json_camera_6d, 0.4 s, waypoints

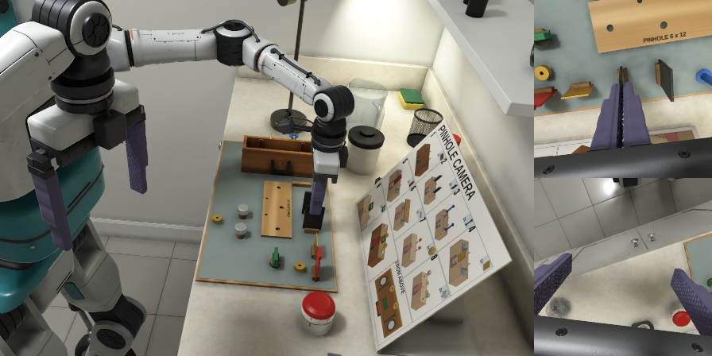R -222 42 674, -8 79 61, 50 -49 71, 128. L 107 65 1099, -7 79 60, 4 -60 80, 3. Base. Camera 789, 8 -79 -60
{"right": {"position": [-0.222, 0.042, 0.674], "rotation": [-0.861, -0.360, 0.358, 0.502, -0.494, 0.710], "gripper": 0.128}, "left": {"position": [0.107, 0.065, 1.099], "rotation": [-0.996, -0.085, -0.011, 0.042, -0.602, 0.797], "gripper": 0.003}, "base": [0.000, 0.000, 0.000]}

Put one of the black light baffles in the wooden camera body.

{"right": {"position": [-0.222, 0.042, 0.674], "rotation": [-0.861, -0.360, 0.358, 0.502, -0.494, 0.710], "gripper": 0.128}, "left": {"position": [0.090, -0.012, 1.092], "rotation": [-0.962, 0.127, -0.240, -0.267, -0.598, 0.756], "gripper": 0.000}, "base": [0.000, 0.000, 0.000]}
